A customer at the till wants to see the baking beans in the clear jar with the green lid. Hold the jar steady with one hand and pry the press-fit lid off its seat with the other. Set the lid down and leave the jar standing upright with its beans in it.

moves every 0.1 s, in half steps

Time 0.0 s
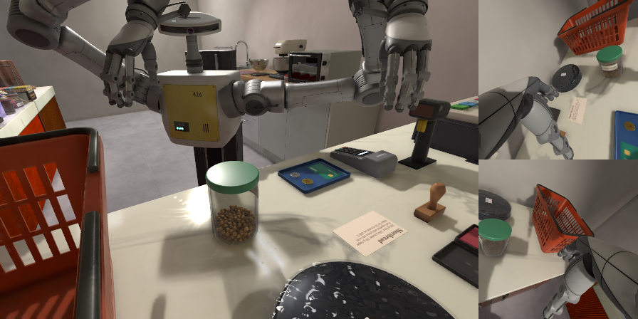C526 R447524384500600500470500405104t509490633i525612635m507613635r489613631e370484429 L573527370500600500530500595104t509510633i525388635m507387635r489387631e607536451

R497498504 L497498504
Rt500498500i500503499m500501500
Rt499491496i500512494m500507496r500503498
Rt498481490i500520488m500517489r500509495
Rt498477487i500523483m500524483r500517489
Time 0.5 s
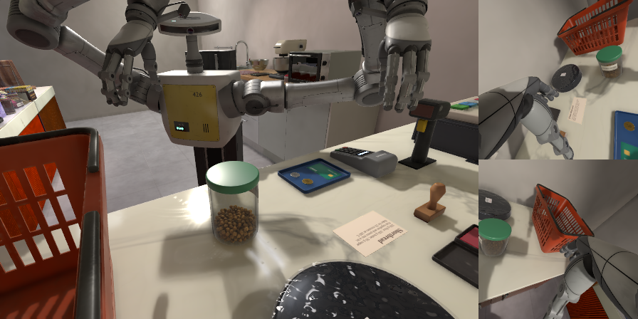C526 R447524385500600500470500405104t507475626i525628627m507625628r489620628e370484429 L573527370500600500530500595104t509510633i525388635m507387635r489387631e607536451

Rt498481486i500515485m500521482r500523482
Ri500510488r500516486
Ri500506493m500505494
Rm500502498r500506495
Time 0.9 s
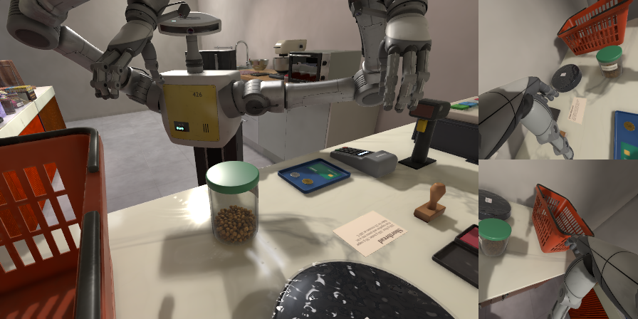C526 R447524385500600500470500405104t506461615i525642612m507642612r488639612e370484429 L573527370500600500530500595104t509510633i525388635m507387635r489387631e607536451

hold
Lt500502500i500498499m500499500
Lt499509497i500488495m500493497r500497499
Lt498519490i500479487m500484490r500492495
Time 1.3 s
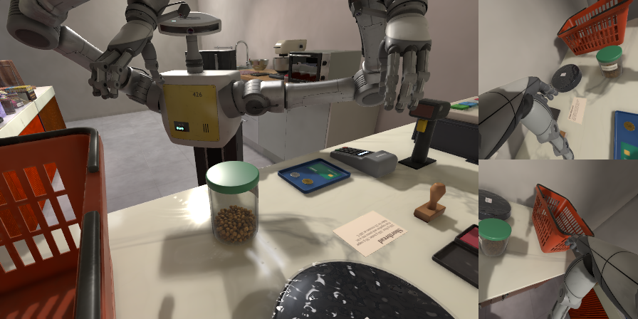C526 R447524385500600500470500405104t506461615i525642612m507642612r488643609e370484429 L573527370500600500530500595104t508516631i525379632m507383633r489385631e607536451

Lt498524486i500476481m500477484r500482488
Lt498519487i500482483m500479483r500476482
Lt499510491i500490489m500489489r500483486
Lm500494493
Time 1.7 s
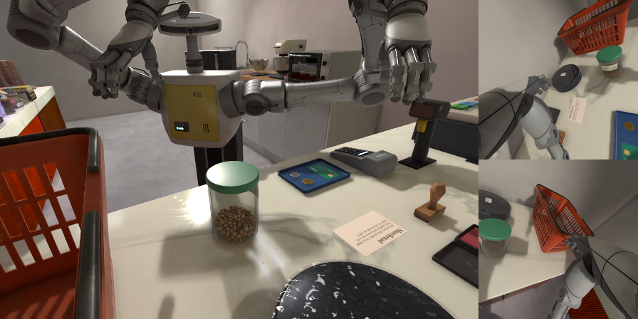C526 R447524385500600500470500405104t506461615i525642612m507642612r488643609e370484429 L573527370500600500530500595104t506538617i525359613m507360616r489362614e607536451

Lr500495495
Rr500499501 Li500501500m500500501r500499499
R502500500499500496500t500504503i500496504m500496504r500496504 L492498501t500498502i500504504m500505505r500505505
R505504497497500492500t501507505i500493507m500493507r500492507 L478498497t501494504i500507507m500508507r500509509
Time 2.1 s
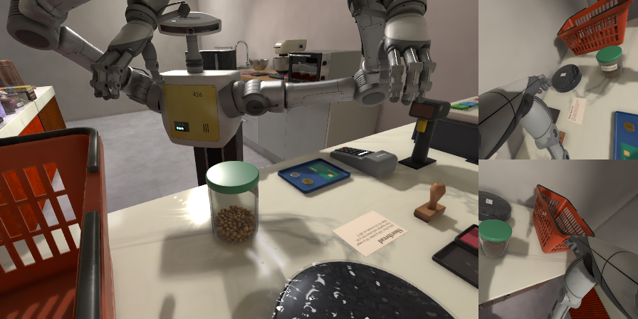C526 R448524384502600500470500405104t506463616i525640614m507640614r488640611e370485429 L571527370500600500530500595104t506538616i525360614m507361617r489362614e607536451

R505508491494502485500t501509509i500490510m500490510r500490509 L459500490t501492508i500510509m500510508r500511509
R510514485491502478500t501511508i500489509m500490509r500490509 L440502485t501489509i500511509m500510509r500511508
R515518482488502472500t501511506i500489508m500489508r500490508 L424502483t501489507i500511509m500511509r500511508
R517522480487502468500t501511505i500489508m500489508r500489508 L416504480t501489505i500511508m500511508r500504504
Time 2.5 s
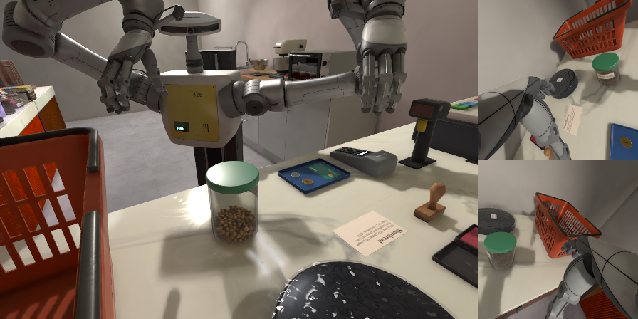C526 R451528380519598493469499405104t507477626i525626626m507627626r489627623e366489427 L558528365500600501530499595104t507525626i525374626m507375628r489376625e606530448

R517522480487502466500t501507503i500490508m500489508r500489507 L412504477t501492503i500504503m500505503r500504503
R519524481487502466500i500496503m500496503r500495503 L408506476i500504503m500504502r500504502
R519526481489504468500t500502499i500495502m500496502r500497502 L410506477t500497500i500503502
R519526483489504468500t500501500i500497501m500499500 L410508479t499505498i500504502m500503501
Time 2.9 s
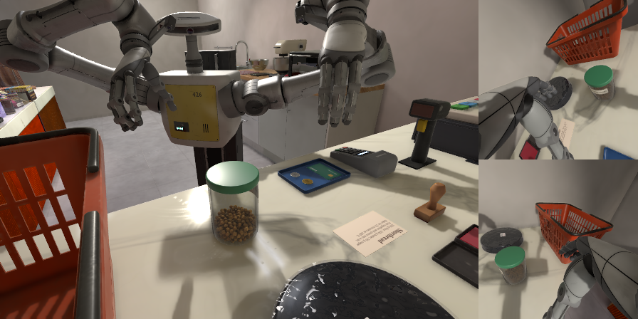C526 R457533374542589483466499406104t508483629i525618631m507619632r489619628e360499425 L538530359501600501530499595104t508518629i525380630m507380631r489380627e601519443

R519526483487502466500t499502501i500493503m500495502 L410508477t499493503i500510504m500505502
R517528482487502466500t500499500i500499501m500499501 L408510476t500498500i500501500m500500501
R517530482487502466500t500502501i500499500 L408510476t500501499i500498499m500498500
R517530482487502466500t500501501i500502499 L410512477t500502499
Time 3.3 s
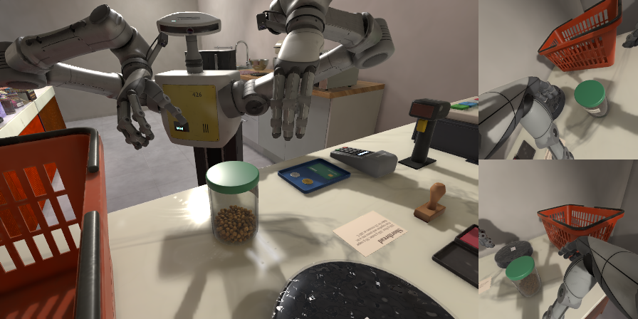C526 R462539369563573475464498407104t508485630i525615633m507617633r489618629e355510422 L518532354501600501530499595104t508518629i525382631m507381632r489380627e592505436

R517530480487504466500 L410514477e447448462
R517532480487504468500 L412518477e444454457
R515532480487502468500i500501500 L418520480
R513532480487502466500 L428518483
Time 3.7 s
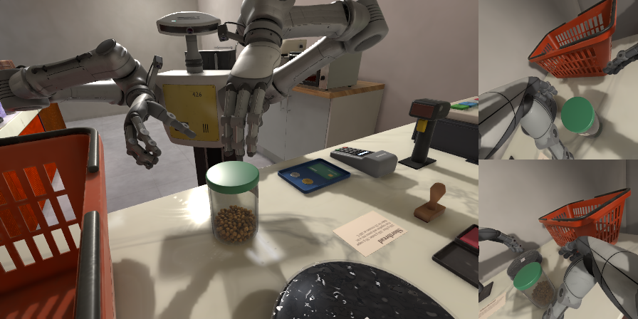C526 R467546364579552467462499407104t508485630i525617632m507617633r489618629e352525419 L500537348501600501530499595104t508517629i525381631m507380632r489380627e580494428

R513536478489504468500 L443514488
R518542472490504472500 L461510492
R516538472493502481500 L480504497
R511530477496500489500
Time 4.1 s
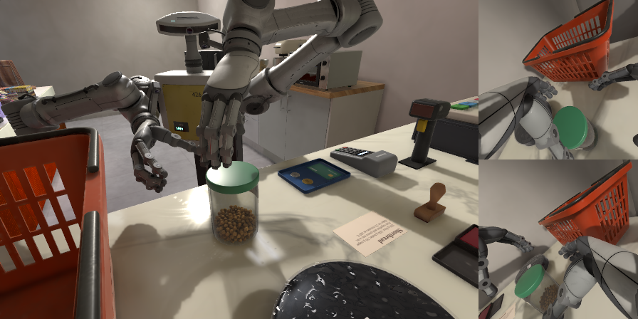C526 R470553358586536463461500408104t508485630i525617632m507617633r489618629e353543417 L493539346500600501530499595104t508517629i525381631m507380632r489380627e573490424

R506516487
hold
L498498502
R497498504 L498498502
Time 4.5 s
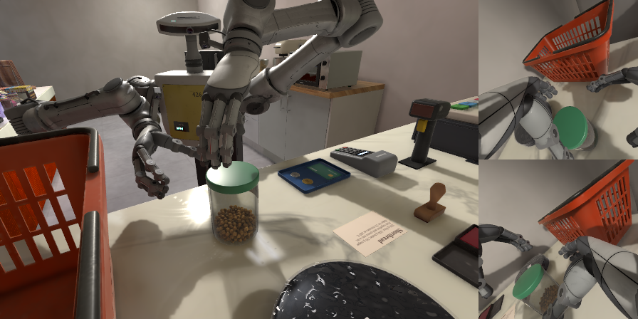C526 R471555356586535463461500408104t508485630i525617632m507617633r489618629e354546416 L493539346500600500530500595104t508517629i525381631m507380632r489380627e573490424

hold
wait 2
R497496504 L499494506
hold
R497496504
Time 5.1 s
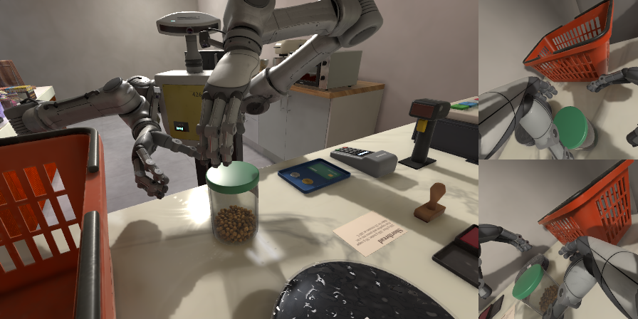C526 R471555356586535463461500408104t508485630i525617632m507617633r489618629e354545417 L493539346500600500530500595104t508517629i525381631m507380632r489380627e574490424

hold
hold
R510506498 L498508502
R524514491 L498518502
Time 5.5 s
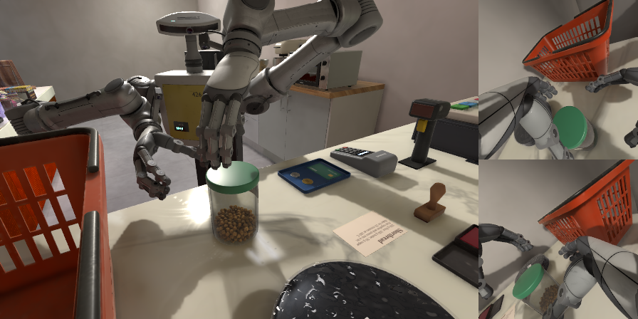C526 R472556355586535463461500408104t508485630i525617632m507617633r489618629e355546416 L493540346500600500530500595104t508517629i525381631m507380632r489380627e573490424

R537524485 L500530500
R550530477 L500536498
R560536475 L498534500
R563536473 L498528502
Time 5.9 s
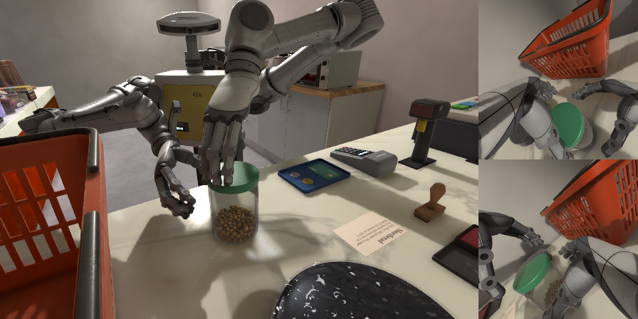C526 R483562350586535463461500408104t508485630i525617632m507617633r489618629e365551412 L493547346500600500530500595104t508517629i525381631m507380632r489380627e574491423

R554528478 L500524502
R543520484 L497520504e499510490
R532514491 L497518504
R521510493 L498514502
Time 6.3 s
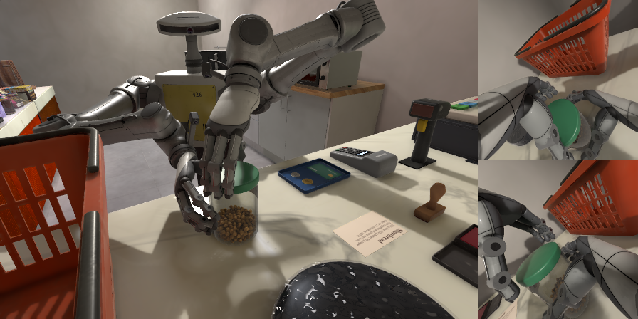C526 R493568346586535463461500408104t508485630i525617632m507617633r489618629e376555409 L493553345500600500530500595104t508517629i525381631m507380632r489380627e574493421

R510504498 L500508502
hold
hold
L497496504
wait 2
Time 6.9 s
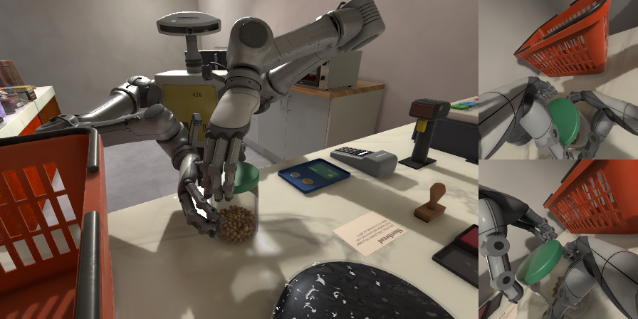C526 R494569345586535463461500408104t508485630i525617632m507617633r489618629e378555408 L493554345500600500530500595104t508517629i525381631m507380632r489380627e574493421

Rt500504502i500496502m500496502r500496502 Lt500497502i500502501m500504502r500503502
Rt501507503i500492503m500493502r500492503 Lt501493504i500505504m500508504r500506504
Rt501510503i500490503m500490502r500490502 Lt501491504i500508504m500510503r500509503
Rt502511501i500490501m500490500r500490501 Lt501489502i500510503m500511501r500510502
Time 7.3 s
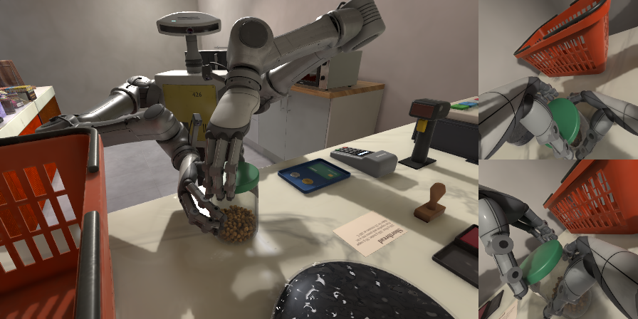C526 R494569345586535463461500408102t509492633i525609635m507610635r489610631e378555408 L493554345500600500530500595104t509511633i525386634m506388635r489386631e574493421

Ri500491500m500489500r500490500 Lt502489501i500511501m500510500r500511500
Rt499495499i500491500m500490500r500490500 Lt500501499i500509500m500505500r500510500
Rt500506501i500498500m500498500r500496500 Lt499509498m500500501r500505500
Rt501524502i500494501m500498500r500498500 Li500501500m500501500r500504500
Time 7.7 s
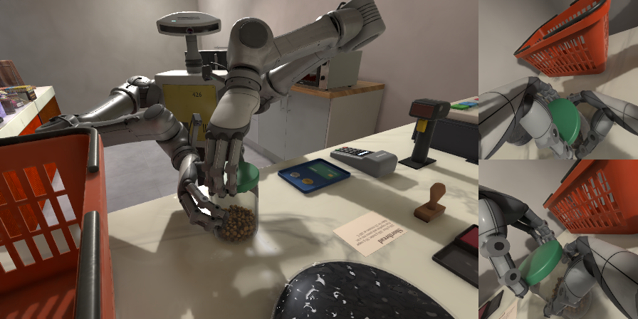C526 R494569345586535463461500408090t510495634i525601635m507602635r489600631e378555408 L493554345500600500530500595098t509511632i525399635m506395636r489399631e574493421

Rt502536500i499487501m500493500 Lt499491502i500507501m500505500
Rt501536499i499481501m500489500r500494500 Lt500475504i499514501m500509500r500504500
Rt501535499i499480501m500487500 Lt500466503i499520501m500511500r500506501
Rt501535499r500493500 Lt500470501
Rt501536499 L499498504t500465503i499522499m500515499r500506500
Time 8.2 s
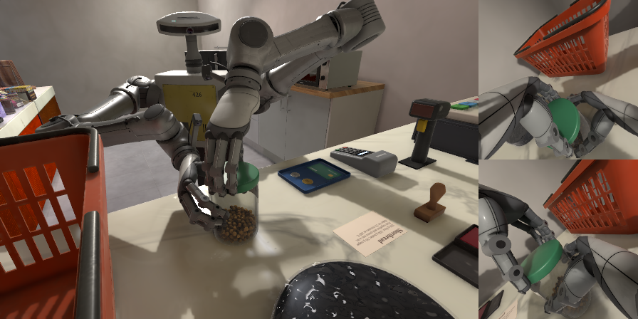C526 R494569345586535463461500408087t510498634i525600636m507602635r489600631e378555408 L493553345500600500530500595090t509506634i525402636m507398636r489401632e574493421

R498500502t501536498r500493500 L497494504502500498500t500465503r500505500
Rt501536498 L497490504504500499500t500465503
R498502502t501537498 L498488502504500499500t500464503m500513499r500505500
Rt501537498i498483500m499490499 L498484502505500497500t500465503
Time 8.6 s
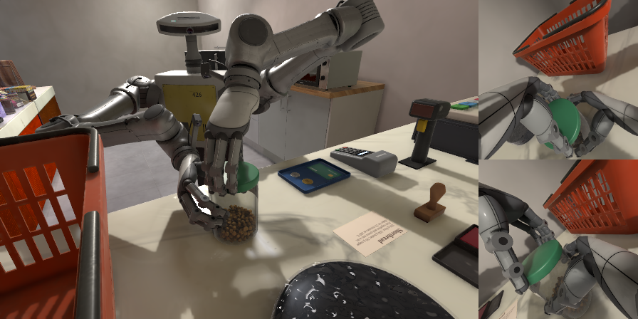C526 R494569345586534463461500408087t510497633i525599636m507601635r489599631e377556408 L493553345501600503530497595090t509506634i525402636m507399636r489401631e573492421

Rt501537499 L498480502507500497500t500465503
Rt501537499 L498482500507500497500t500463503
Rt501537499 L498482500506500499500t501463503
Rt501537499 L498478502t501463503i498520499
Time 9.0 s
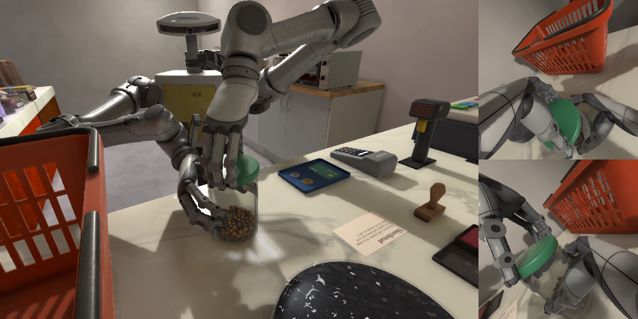C526 R494569345586534463461500408087t510497633i525599636m507601635r489599631e377556408 L493549345502600508529492595073t511496636i525411636m507404635r489404631e570490420

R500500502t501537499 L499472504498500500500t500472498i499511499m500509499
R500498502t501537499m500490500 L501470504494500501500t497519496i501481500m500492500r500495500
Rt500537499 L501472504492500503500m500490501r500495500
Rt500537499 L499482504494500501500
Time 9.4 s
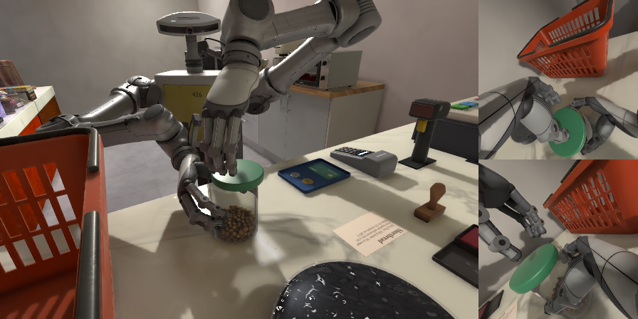C526 R494569345586535463461500408087t510497633i525599636m507601635r489599631e378555408 L493543345501600504530496595068t512489635i525406635m507404635r489402631e572489422

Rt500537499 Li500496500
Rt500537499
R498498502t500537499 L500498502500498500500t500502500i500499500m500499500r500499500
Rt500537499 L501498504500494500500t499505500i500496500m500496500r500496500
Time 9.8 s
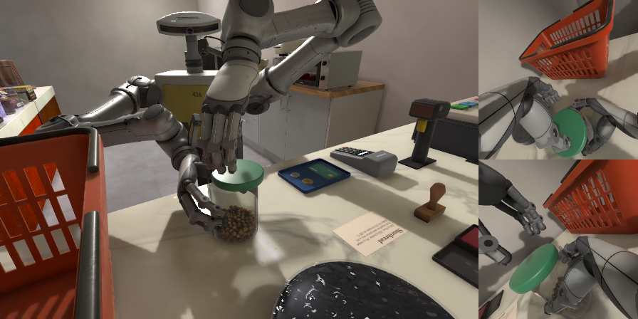C526 R494569345586535463461500408087t510497633i525599636m507601635r489599631e377555408 L493543345501600503529496596078t511496634i525402635m507402636r489401631e572489422

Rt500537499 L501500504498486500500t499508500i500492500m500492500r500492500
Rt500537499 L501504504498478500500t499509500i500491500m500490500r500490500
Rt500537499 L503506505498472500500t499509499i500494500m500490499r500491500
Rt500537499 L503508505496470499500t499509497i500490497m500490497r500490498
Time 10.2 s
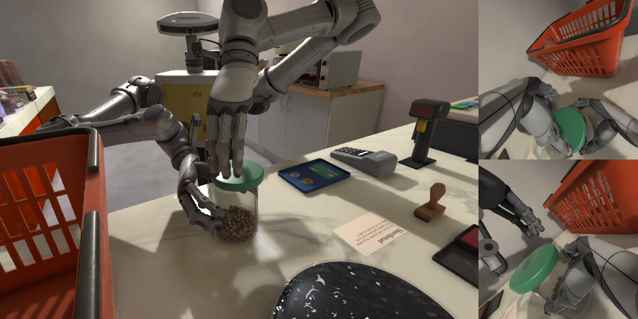C526 R494569345586535463461500408087t510497633i525599636m507601635r489599631e377555408 L494544346500600502514498599100t509507633i525392635m507390635r489390632e571488423

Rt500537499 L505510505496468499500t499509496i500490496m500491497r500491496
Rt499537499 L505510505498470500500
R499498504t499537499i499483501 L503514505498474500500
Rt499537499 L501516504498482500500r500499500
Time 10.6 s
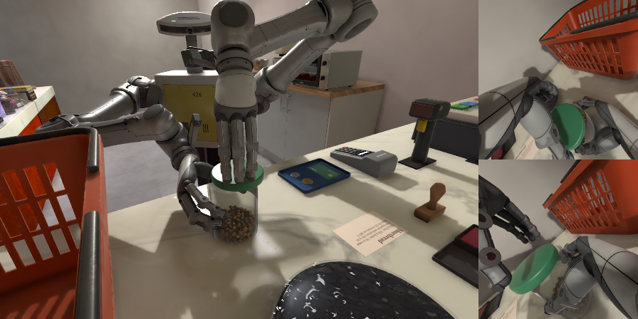C526 R494569345586535463461500408087t510497633i525599636m507601635r489599631e377555408 L495547346500600501494499600104t508516630i525382632m507382632r488381628e568486422

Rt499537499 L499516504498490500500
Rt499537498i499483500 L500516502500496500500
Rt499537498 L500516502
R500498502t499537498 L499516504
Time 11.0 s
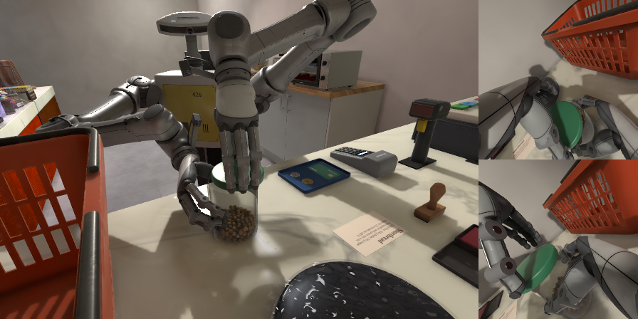C526 R494569345586535463461500408087t510497633i525599636m507601635r489599631e377555408 L495551346500600500487500599104t508516630i525382631m507382632r488381628e567486421

Rt499537499r501493501 L499514504e499510490
Rt499537499 L498510502
Rt499537499 L498504502
Rt499537499r500494500
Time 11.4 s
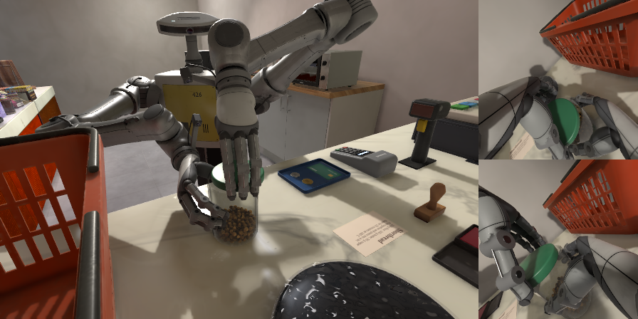C526 R494569345586535463461500408087t510497633i525599636m507601635r489599632e377555408 L495554346500600500487500599104t508516630i525382631m507382632r488381628e567487420

Rt498537499r500495500 L499498504
Rt498537499
Rt498537499r500494500
Rt498537498 Lt500498501i500502501m500503501r500503501
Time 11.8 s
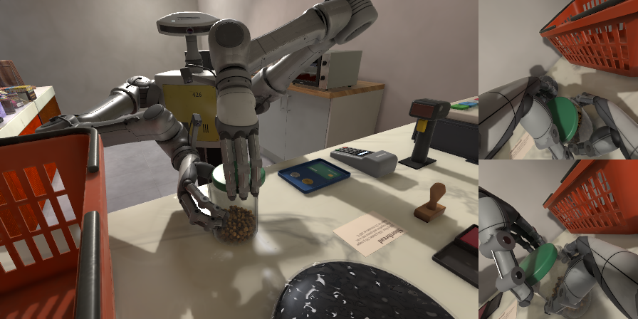C526 R494569345586535463461500408087t510497634i525599636m507601635r489599631e378555408 L495554346500600500487500599104t508516630i525382631m507382632r488381628e567487420

Rt498537498 Lt501494503i500506503m500506503r500506503
Rt498537498 Lt501491504i500508504m500509503r500509503
Rt498537499 Lt501490503i500510503m500510502r500510502
Rt498536499 Lt501492501i500511501m500511500r500510501
